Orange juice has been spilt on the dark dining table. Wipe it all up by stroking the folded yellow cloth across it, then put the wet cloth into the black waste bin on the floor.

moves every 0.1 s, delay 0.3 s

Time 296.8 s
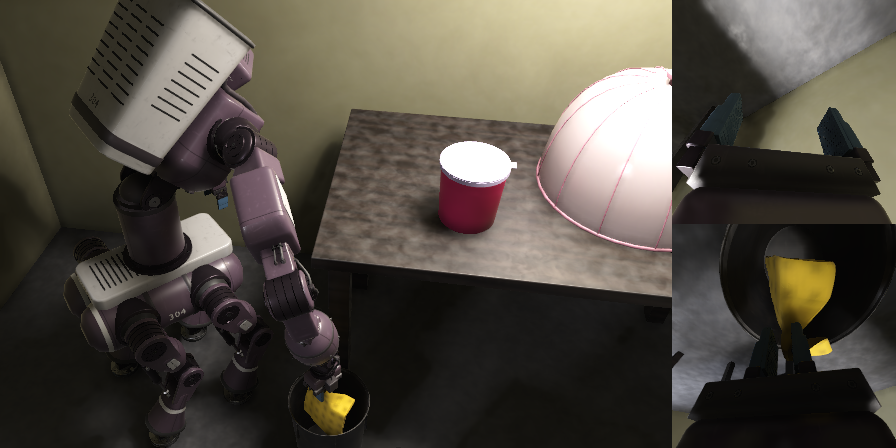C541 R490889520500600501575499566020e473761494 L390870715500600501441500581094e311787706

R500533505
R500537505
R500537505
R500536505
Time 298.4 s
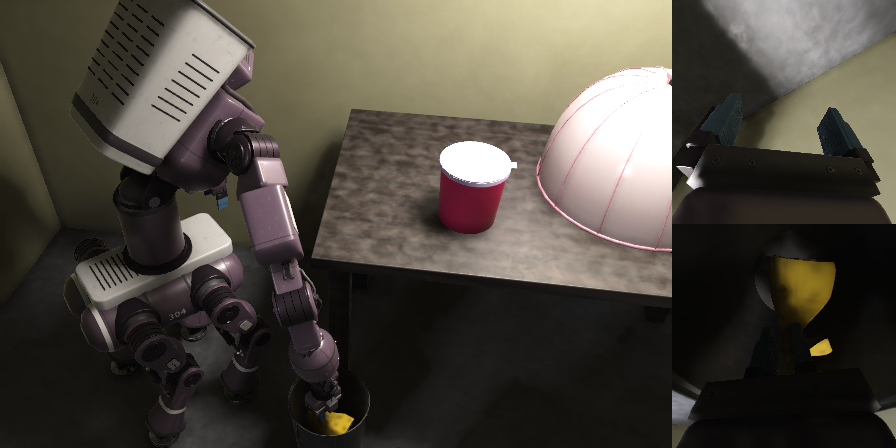C541 R490919524500600501575499566020e474788513 L389870715500600501441500581094e311787706

hold
hold
hold
R500498500500500500540
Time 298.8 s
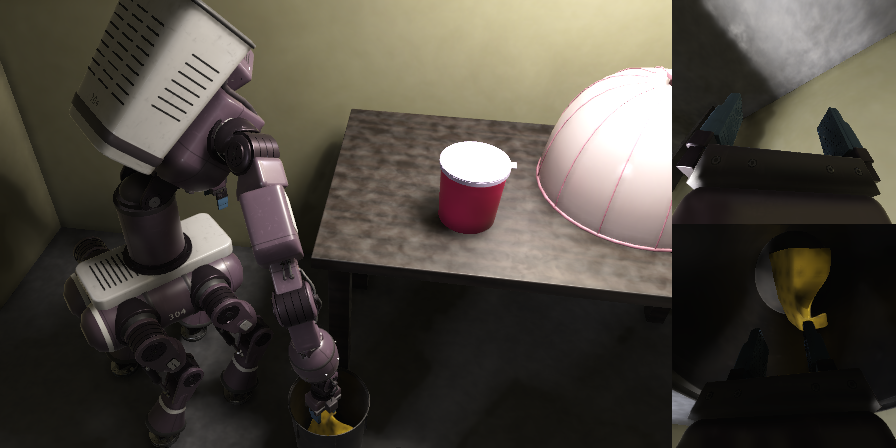C541 R490919524500600501575499566045e474788512 L389870715500600501441500581094e311787706

R500491500500500500540
R500480500500500500535
R500468500
R500459500
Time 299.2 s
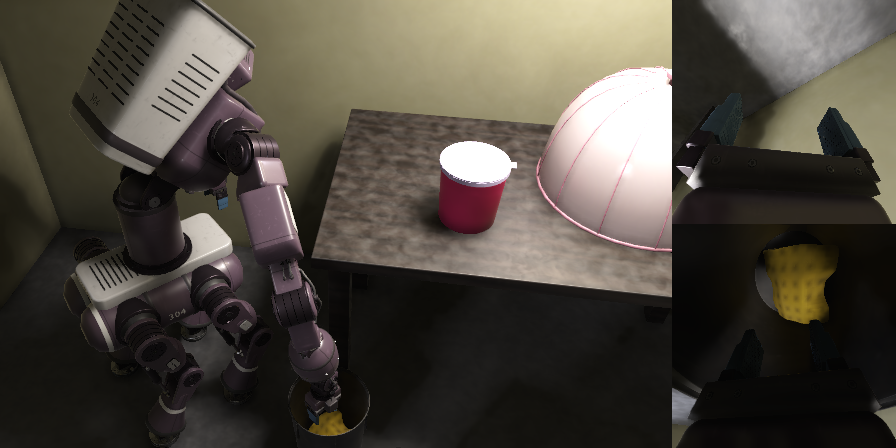C541 R490918524500600501575499566066e474788512 L389870715500600501441500581094e311787706

R500453499
R500451498e502457475
R499451496e505455478
R499453494e505455481
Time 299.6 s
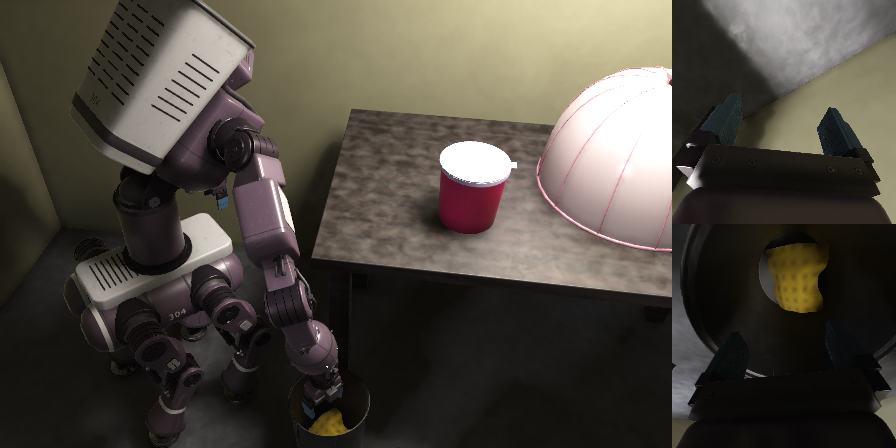C541 R490903524500600501575499566094e471777503 L389870715500600501441500581094e311787706

R499455492e505455484
R499461492e506462489
R499471494
R499482497
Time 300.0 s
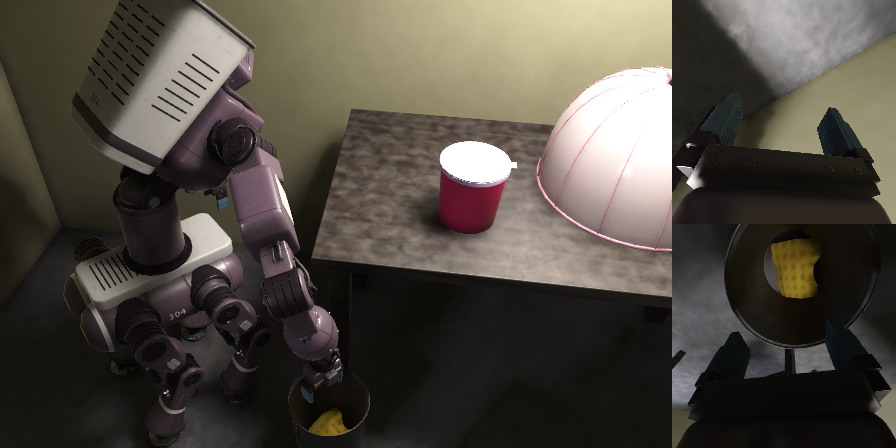C541 R489882522500600501575499566094e472758493 L389870715500600501441500581094e311787706

hold
R500499499
hold
hold
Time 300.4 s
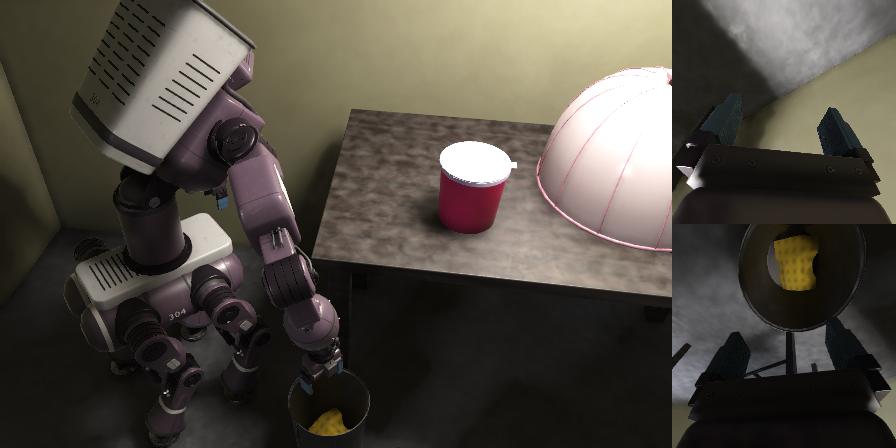C541 R489871520500600501575499566094e474745489 L389870715500600501441500581094e311787706

hold
hold
hold
hold
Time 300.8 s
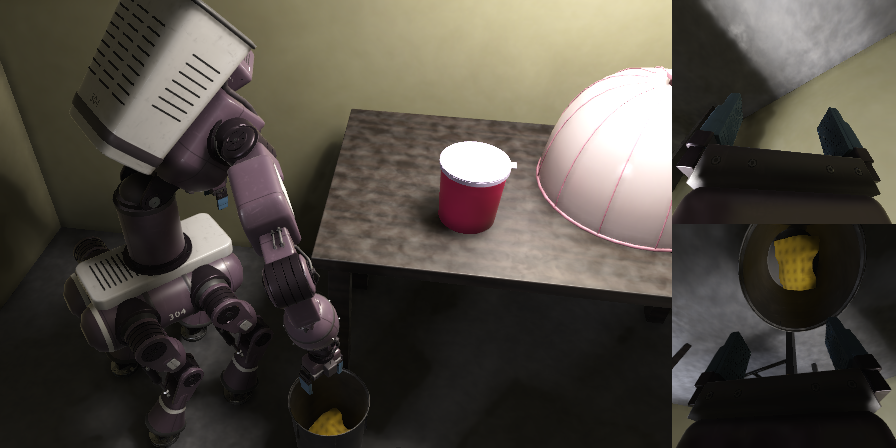C541 R489871520500600501575499566094e474745489 L389870715500600501441500581094e311787706

hold
hold
hold
hold
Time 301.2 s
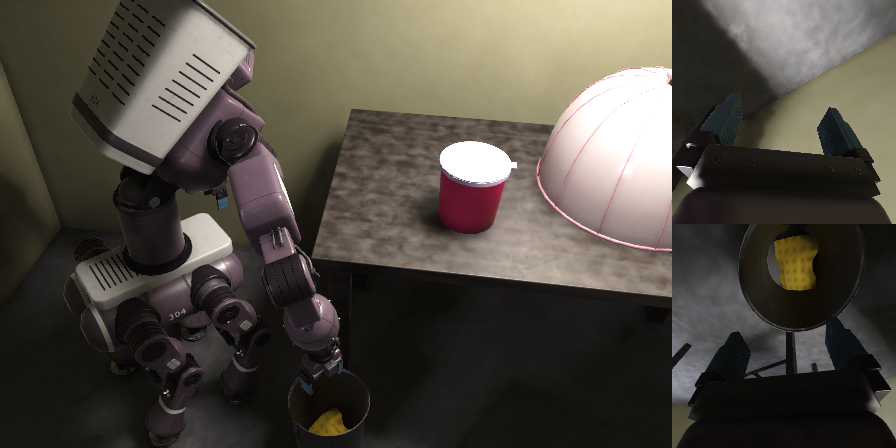C541 R489871520500600501575499566094e474745489 L389870715500600501441500581094e311787706

hold
hold
hold
hold
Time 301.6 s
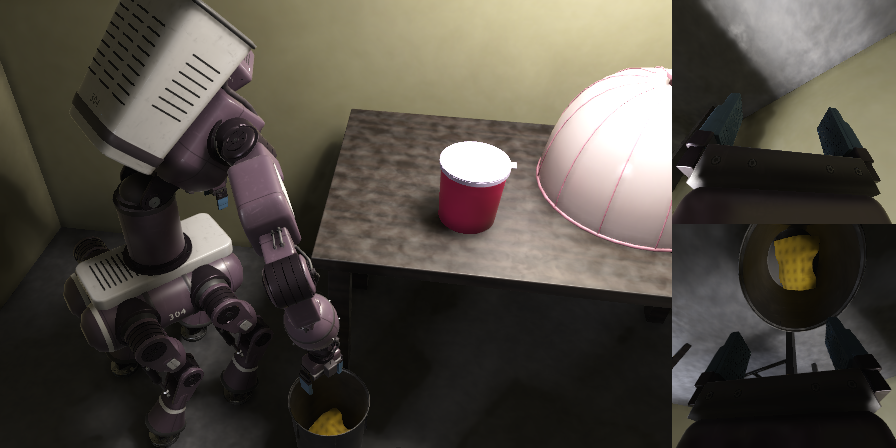C541 R489871520500600501575499566094e474745489 L389870715500600501441500581094e311787706

hold
hold
hold
hold
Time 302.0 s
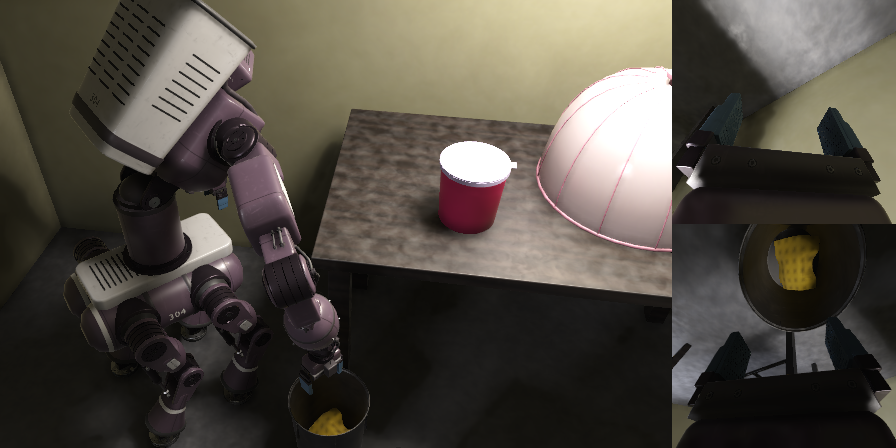C541 R489871520500600501575499566094e474745489 L389870715500600501441500581094e311787706

done
